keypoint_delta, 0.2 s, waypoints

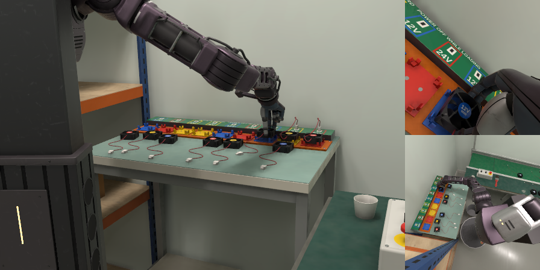R 200 340 1343, 0 100 0, 43 0 90, 43, tips 12 10 105, 20 66 105, 5 66 105, -8 36 47, -19 35 43. Base. Camera 379, -1 25 97, 100 3 0

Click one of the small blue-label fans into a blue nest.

R500507500506499513494499486t505546481i498475493m499476491r499501500l500500499 B500500500
